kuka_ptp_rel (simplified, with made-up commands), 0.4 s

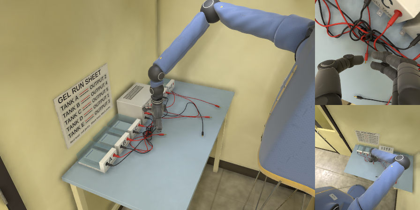R joints 95 27 -131 96 -51 1 -150, 754 -178 58, -1 0 -100, 60 -80 -1, 17, tips 0 -20 158, 15 19 160, -15 19 160. Torso joints 910. Base. Camera 136 843 1016, 43 -71 -55, -86 -51 -2

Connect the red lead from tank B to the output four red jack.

PTP_REL {A1 -1.57, A2 -0.75, A3 -0.39, A4 -1.35, A5 0.82, A6 -0.40, A7 -0.59}
GRIP(17.5)
SET_torso({t1 2.1})
